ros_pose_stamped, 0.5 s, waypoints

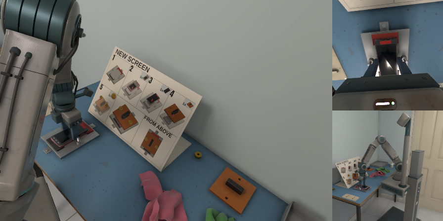R 293 380 35, 0 0 -100, 24 -97 0, 55. Camera 171 -240 673, 52 56 -64, 80 -57 15
pose: {position: {x: 0.2931, y: 0.3797, z: 0.0353}, orientation: {x: 0.993, y: 0.121, z: 0.002, w: 0.001}}
gripper: {position: 0.0546}

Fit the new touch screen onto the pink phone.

pose: {position: {x: 0.2939, y: 0.3801, z: 0.0334}, orientation: {x: 0.992, y: 0.124, z: 0.004, w: -0.002}}
gripper: {position: 0.0487}
